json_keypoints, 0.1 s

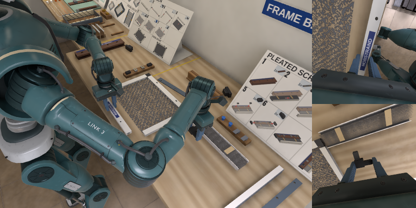R 469 -367 937, 0 0 -100, -6 -100 0, 47. L 283 -41 892, 0 0 -100, -100 0 0, 24. Base. Camera 77 -716 1577, 39 60 -70, 84 -54 1
{"right": {"points": [469.0, -366.6, 1056.8, 471.0, -333.3, 936.8, 467.0, -400.5, 936.9]}, "left": {"points": [283.3, -41.5, 1012.0, 261.4, -41.4, 892.0, 305.1, -41.3, 892.0]}, "base": [0.0, 0.0, 0.000]}

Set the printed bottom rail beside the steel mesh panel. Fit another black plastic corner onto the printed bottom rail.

{"right": {"points": [468.9, -366.8, 1056.7, 470.6, -338.4, 936.6, 467.3, -395.7, 936.7]}, "left": {"points": [282.8, -41.7, 991.1, 272.7, -41.3, 871.1, 293.2, -41.3, 871.2]}, "base": [-0.2, 0.2, 0.000]}
